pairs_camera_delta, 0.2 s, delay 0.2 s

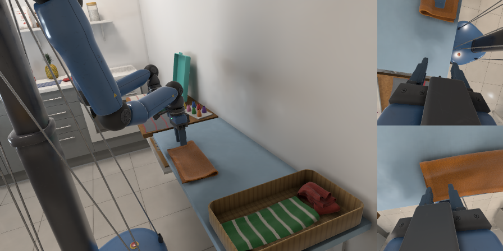R -32 66 1072, 13 93 34, 37 27 -89, 40. L -132 -47 1219, 24 97 -1, -93 23 -27, 60. Base. Camera 540, -11 -91 -40

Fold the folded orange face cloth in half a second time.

R: position x=-4 y=+27 z=+39 rotation rx=-1.4 ry=+4.4 rz=+0.9 | L: position x=+0 y=+0 z=+0 rotation rx=-0.1 ry=+0.0 rz=+0.0
